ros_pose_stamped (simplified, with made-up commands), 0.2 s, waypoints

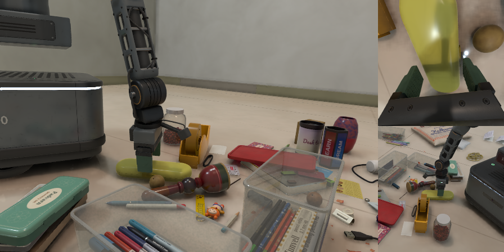R 343 -325 51, 8 13 -99, -56 -81 -15, 77. Camera 130 -930 311, 47 85 -25, 88 -47 5
pose: {position: {x: 0.3435, y: -0.3246, z: 0.0509}, orientation: {x: -0.952, y: 0.296, z: -0.019, w: 0.073}}
gripper: {position: 0.0774}

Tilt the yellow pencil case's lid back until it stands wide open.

pose: {position: {x: 0.3421, y: -0.3312, z: 0.0450}, orientation: {x: -0.950, y: 0.284, z: -0.041, w: 0.127}}
gripper: {position: 0.0819}
